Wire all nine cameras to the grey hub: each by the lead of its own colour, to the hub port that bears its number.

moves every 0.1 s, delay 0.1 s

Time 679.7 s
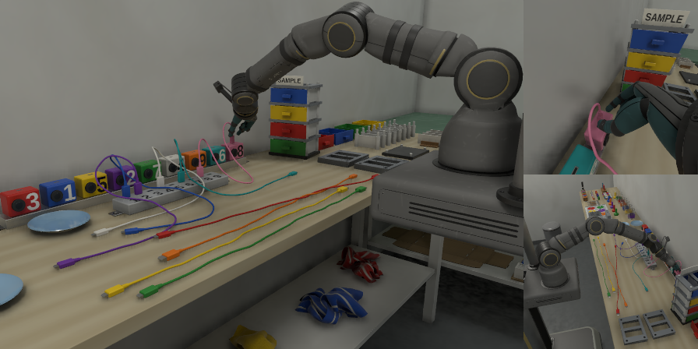C515 R483556572450577541564500577010t513523604i513556605m505536559e544490484

R501499500m500500502
hold
Rm500500502
hold
Rt500501500i500499500
Rt500503499i500496499m500501500
Rt500501500i500499500
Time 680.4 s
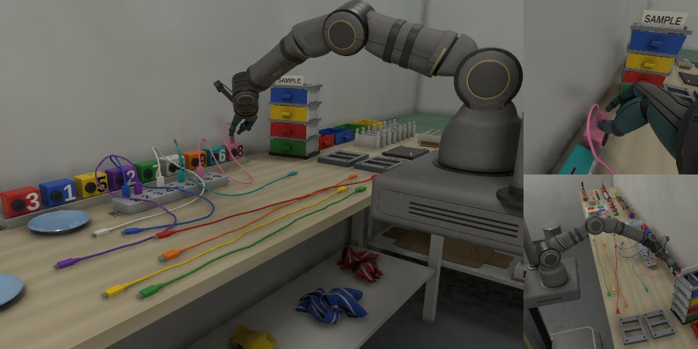C515 R483556572451577541563500577010t513523604i513555605m505536562e545489484

Rt500502500i500498500
R501498499t501505499i501495499m500500498
R504494497t500499500i500501500m500500501
R509487493t500498501m500500501
R517474487500501500500
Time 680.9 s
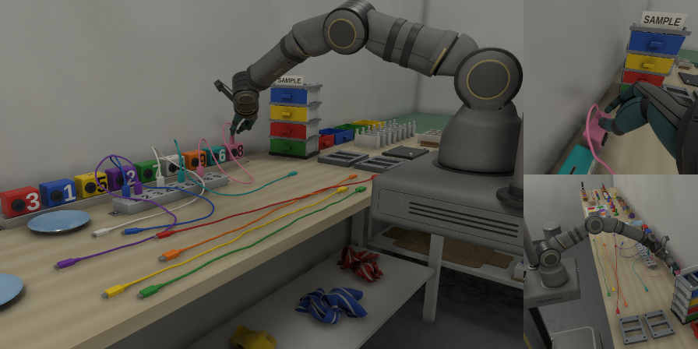C515 R484555572451577541563500577006t513526604i514552605m505537562e545489484

R524462480
R530454476
R532452474e526448471
R528459478e525458475
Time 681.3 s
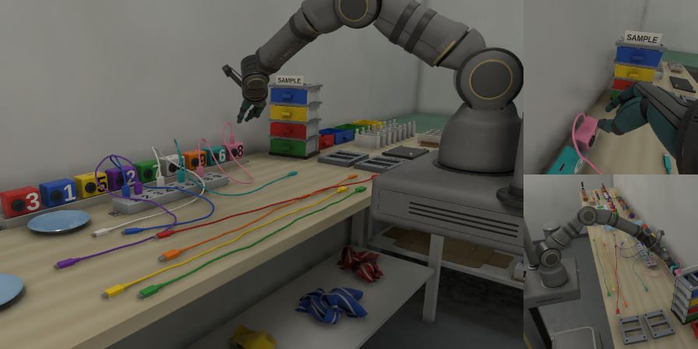C515 R491544566451577541564500577009t513524605i513554605m505537563e548477478

R522469483499499500500e521469482
R513481490
hold
hold
